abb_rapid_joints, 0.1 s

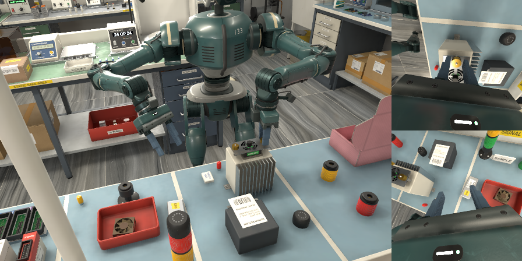R joints 68 60 -61 99 -97 62 -4, 569 -251 227, 51 40 -76, 63 -78 1, 60. L joints 87 18 -83 77 -95 95 149, 522 60 185, 0 1 -100, 100 -1 0, 28. Torso joints 407. Base. Camera 1288 -219 756, -83 6 -55, 11 99 -5
T_ROB_R: MoveAbsJ [68.2,59.8,-60.5,98.9,-97.0,61.7,-3.9], vmax, fine, tool0;
T_ROB_R: g_MoveTo 60.4;
T_ROB_L: MoveAbsJ [86.8,17.9,-83.0,77.3,-94.6,95.4,148.7], vmax, fine, tool0;
T_ROB_L: g_MoveTo 28.4;
Set_torso [407.0];
Set_base [0.0,0.0,0.0];

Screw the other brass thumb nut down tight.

T_ROB_L: MoveAbsJ [86.5,17.8,-82.6,77.4,-94.9,95.7,166.7], vmax, fine, tool0;
T_ROB_L: g_MoveTo 0.4;
Set_base [0.1,0.0,0.0];
